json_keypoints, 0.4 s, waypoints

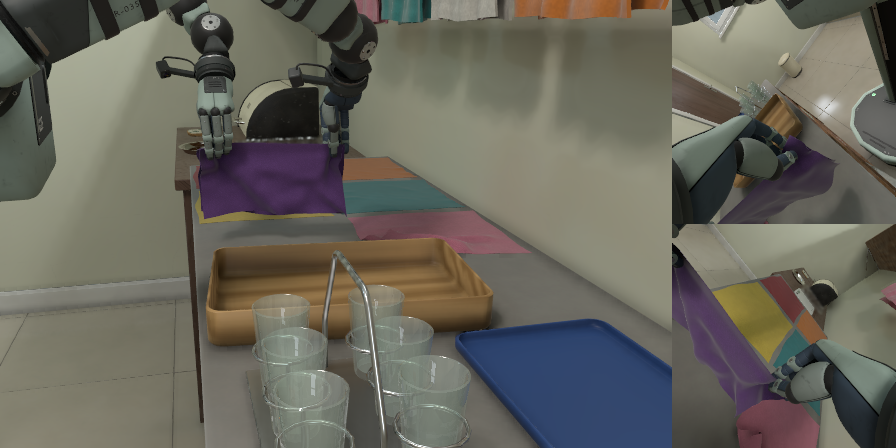R 543 111 153, 0 0 -100, 11 99 0, 0, tips 12 33 105, 18 40 105, 2 40 106, -9 35 101. L 352 133 156, 0 0 -100, 10 100 0, 0, tips 15 -39 101, 16 -51 105, 3 -37 105, -10 -36 101. Base. Camera 243 -877 342, 28 91 -29, 95 -30 0
{"right": {"points": [543.7, 110.8, 272.7, 542.1, 100.7, 152.7, 544.3, 120.5, 152.7], "thumb": [11.5, 33.0, 104.5], "index": [17.9, 40.2, 104.9], "middle": [2.4, 39.5, 105.9], "ring": [-9.5, 34.8, 100.5]}, "left": {"points": [351.4, 133.2, 276.2, 352.7, 142.9, 156.2, 350.7, 123.0, 156.2], "thumb": [15.0, -39.2, 101.1], "index": [16.0, -50.6, 104.6], "middle": [3.4, -36.9, 105.0], "ring": [-9.6, -36.0, 100.7]}, "base": [0.0, 0.0, 0.000]}

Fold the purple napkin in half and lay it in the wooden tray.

{"right": {"points": [545.5, 109.7, 276.7, 544.6, 99.6, 156.8, 546.6, 119.5, 156.7], "thumb": [17.3, 64.3, 87.5], "index": [15.1, 21.7, 94.3], "middle": [4.4, 29.2, 99.6], "ring": [-9.4, 34.6, 100.4]}, "left": {"points": [350.1, 131.9, 280.7, 351.1, 141.8, 160.7, 349.1, 121.5, 160.8], "thumb": [16.2, -56.4, 90.9], "index": [16.5, -36.2, 99.0], "middle": [4.7, -29.5, 100.0], "ring": [-9.5, -35.2, 100.3]}, "base": [-0.2, -0.1, 0.000]}
